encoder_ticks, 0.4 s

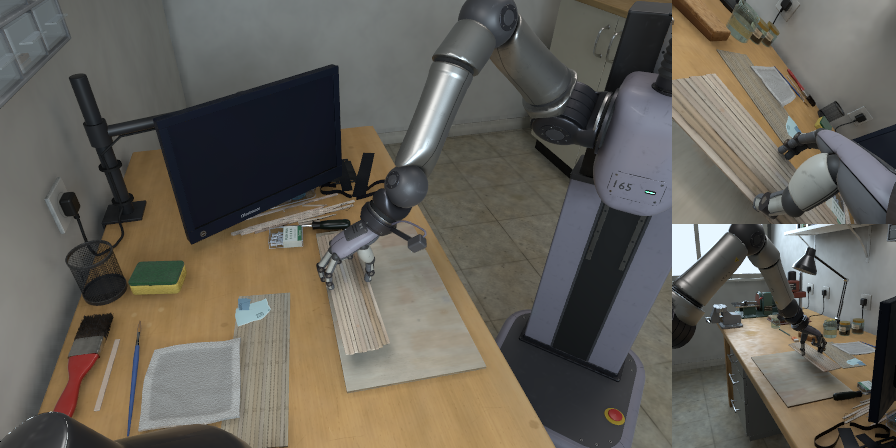R joints 146 25 -10 104 86 26 -76, 515 -369 66, 0 -1 -100, 70 -72 1, 56, tips 12 6 105, 20 73 106, 6 76 105, -8 36 48. Torso joints 646. Camera 1024 -15 648, -65 -48 -59, -57 82 -4
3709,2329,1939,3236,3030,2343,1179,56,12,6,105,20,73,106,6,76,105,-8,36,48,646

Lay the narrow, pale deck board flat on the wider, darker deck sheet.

3444,2360,2125,2800,3250,2450,895,41,14,23,104,20,66,105,5,67,104,-8,36,47,646
